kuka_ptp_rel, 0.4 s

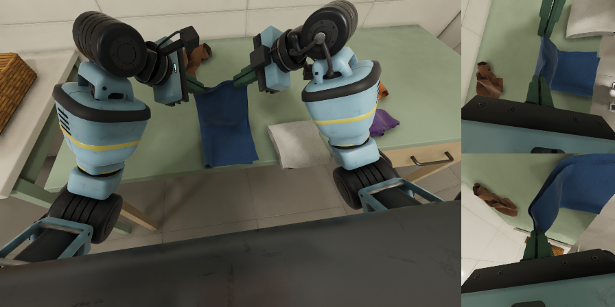R joints 71 13 -18 109 -130 97 -56, 573 -86 986, 42 59 -69, -86 1 -51, 2. L joints 73 2 -26 106 36 -102 -51, 569 15 978, 43 -50 -75, -87 -1 -49, 2. Torso joints 392. Base. Head -8 58. Camera 188 -10 1281, 52 -7 -85, -14 -99 0

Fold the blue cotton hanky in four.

R: PTP_REL {A1 6.03, A2 -1.56, A3 -0.32, A4 -14.57, A5 2.69, A6 -1.44, A7 -3.88}
R: GRIP(0.0)
L: PTP_REL {A1 5.36, A2 -2.04, A3 2.66, A4 -14.19, A5 2.59, A6 2.11, A7 -3.95}
L: GRIP(0.0)
